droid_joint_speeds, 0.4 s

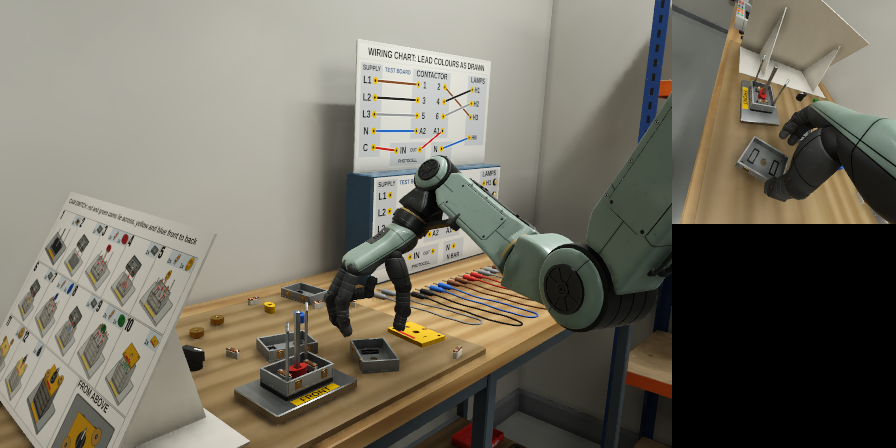R joints 0 24 87 38 -104 -66, 596 127 72, -9 1 -100, 19 98 0, 72, tips 19 11 149, 31 102 150, 8 102 150, -13 49 80. Torso joints 707. Base. Camera -166 519 399, 90 -38 -19, -39 -92 2

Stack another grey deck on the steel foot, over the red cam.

[0.00, -0.05, -0.11, -0.02, 0.12, -0.09, 0.37, 0.000, 0.000, 0.000, 0.000, 0.000, 0.000, 0.000, 0.000, 0.000, 0.000, 0.000, 0.000, 0.000, 0.000, 0.000, 0.000]
